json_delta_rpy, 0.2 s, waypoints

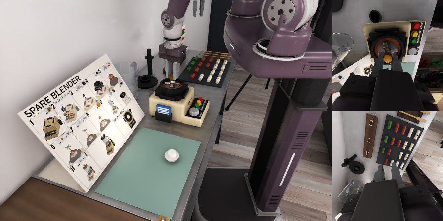R 211 -473 313, 0 0 -100, -99 -12 0, 22. L 342 -53 180, 0 0 -100, -84 55 0, 24. Base. Camera 348 817 632, 2 -81 -58, -100 -2 -1

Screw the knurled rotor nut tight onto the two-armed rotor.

{"right": {"position": {"x": 0.4, "y": 0.3, "z": -0.1}, "rotation": {"roll": 0.0, "pitch": 0.0, "yaw": 0.6}}, "left": {"position": {"x": -1.9, "y": 0.2, "z": -5.7}, "rotation": {"roll": -0.1, "pitch": 0.3, "yaw": -33.2}, "grip": 0.00}}
